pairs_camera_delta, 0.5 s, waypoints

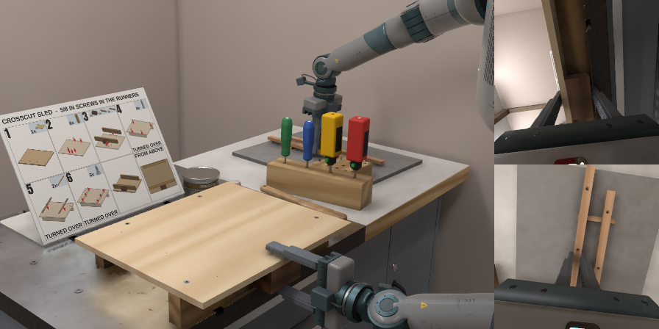R 214 -49 1973, -8 92 39, 71 -22 66, 18. L 51 195 1231, -73 -22 64, -1 95 32, 70. Base. Camera 624, 1 -95 -32

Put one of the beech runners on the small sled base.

R: position x=-3 y=-56 z=-28 rotation rx=-0.1 ry=+0.0 rz=+0.0 grip=-18 | L: position x=+0 y=+0 z=+0 rotation rx=+0.1 ry=+0.0 rz=+0.0
